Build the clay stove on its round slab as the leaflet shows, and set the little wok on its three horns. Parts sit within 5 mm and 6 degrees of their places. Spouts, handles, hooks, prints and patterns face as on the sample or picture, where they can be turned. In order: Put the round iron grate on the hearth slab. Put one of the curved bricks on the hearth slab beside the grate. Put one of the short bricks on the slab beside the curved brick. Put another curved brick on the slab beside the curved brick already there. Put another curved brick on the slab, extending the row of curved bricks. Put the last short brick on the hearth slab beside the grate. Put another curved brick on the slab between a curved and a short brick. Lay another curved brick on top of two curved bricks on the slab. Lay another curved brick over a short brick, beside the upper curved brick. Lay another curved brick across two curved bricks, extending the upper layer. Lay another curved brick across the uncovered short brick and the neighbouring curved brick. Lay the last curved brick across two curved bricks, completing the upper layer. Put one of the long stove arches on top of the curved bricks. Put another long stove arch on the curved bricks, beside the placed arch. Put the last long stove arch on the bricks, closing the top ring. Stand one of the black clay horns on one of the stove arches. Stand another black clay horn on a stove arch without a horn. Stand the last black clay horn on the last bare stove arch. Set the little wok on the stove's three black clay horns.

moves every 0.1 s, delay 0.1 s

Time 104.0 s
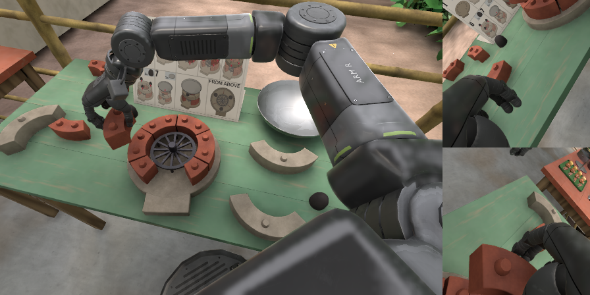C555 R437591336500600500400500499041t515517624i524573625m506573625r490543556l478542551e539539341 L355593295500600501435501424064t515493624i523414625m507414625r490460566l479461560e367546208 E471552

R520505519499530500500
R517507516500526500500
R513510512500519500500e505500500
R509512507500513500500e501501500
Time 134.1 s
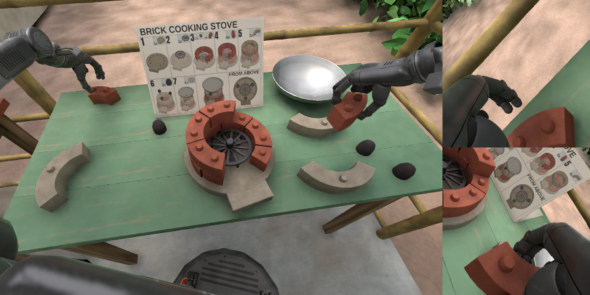C555 R572583341501600501427500568044t515517624i523575625m506575625r490542556l478542551e627539257 L382611403500600500490500400064t515493624i524414625m506414625r490460566l479460559e387550303 E511552

R432488487500475500500
R432494487499476500500
R433504487499476500500e472502538
R440515488500478501500e472507535
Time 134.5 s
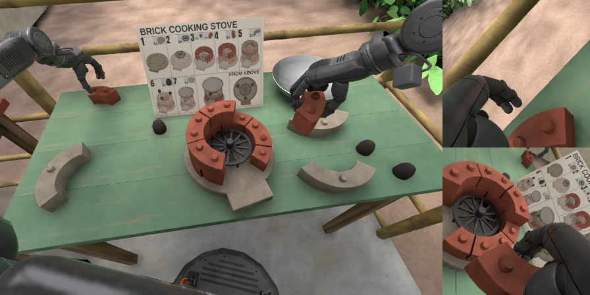C555 R545579336501600500409501541044t515517624i523575625m506575625r490542556l478542551e619537270 L382610403500600500490500400064t515493624i524414625m506414625r490460566l479460559e387550303 E511552

R456529491500483501500e478513526
R473538494500490501500e485518517
R489536497
R497529498501498500500
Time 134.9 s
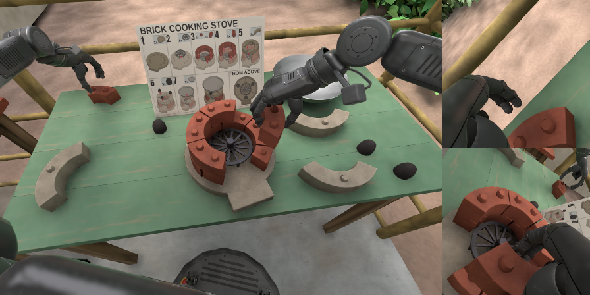C555 R527589332501600500402501518044t515517624i523575625m506575625r490542556l478542551e611541281 L382610403500600500490500400064t515493624i524414625m506414625r490460566l479460559e387550302 E511552

R500515498
R500505498500500500500
hold
hold
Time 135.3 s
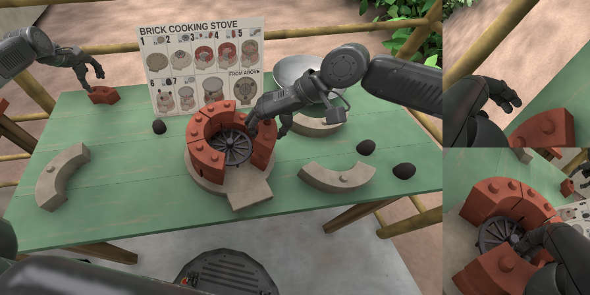C555 R525597332501600500401501516044t515517624i523575625m506575625r490542556l478542551e610545282 L382610403500600500490500400064t515493624i524414625m506414625r490460566l479460559e387550303 E511552

hold
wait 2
R502498499 L502497499
hold
hold
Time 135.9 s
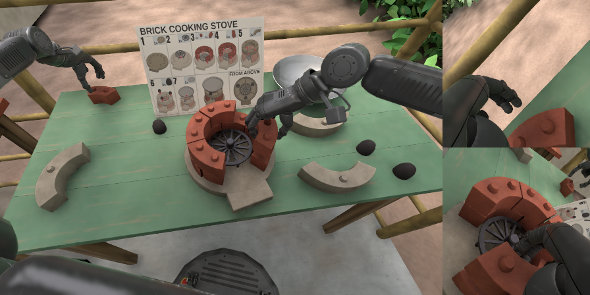C555 R526597332500600500401501517044t515517624i523575625m506575625r490542556l478542551e610545282 L382610403500600500490500400064t515493624i524414625m506414625r490460566l479460559e387550303 E511552

hold
R500505499501500500500t502533491i500484497r500501499
R500512498502501500500
R500515498
R500511499
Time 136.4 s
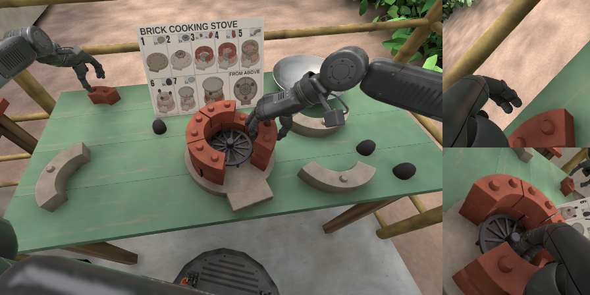C555 R526599332501600500401500517044t515517624i524575625m506575625r490543556l478542551e610546282 L382610403500600500490500400064t515493624i524414625m506414625r490460566l479460559e387550303 E511552

R500505499
hold
hold
R501501498t501517497i499492499m499491498 L501506498
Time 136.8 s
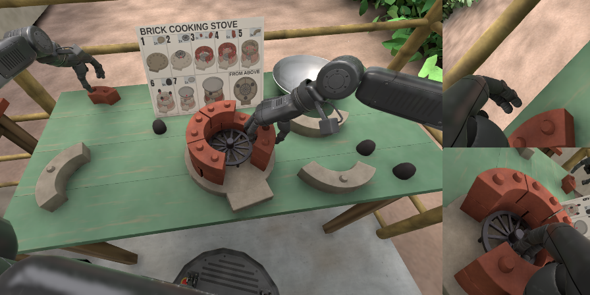C555 R526603332500600502402500518044t514517624i524575625m507575625r490543556l478542551e610548282 L382610403500600500490500400064t515493624i524414625m506414625r490460566l479460559e387550303 E511552

R501500499t501500500i500500501m500499500 L502515497500501500500t500497500i500503500m500503500
Rt500499500i500501500m500501500 L502522497t500495500i500506500m500505500
R501499499t500499500i500502500m500502500 L501523498m500505500
Rt500499500m500502500 L501520499t500495500i500505500m500505500
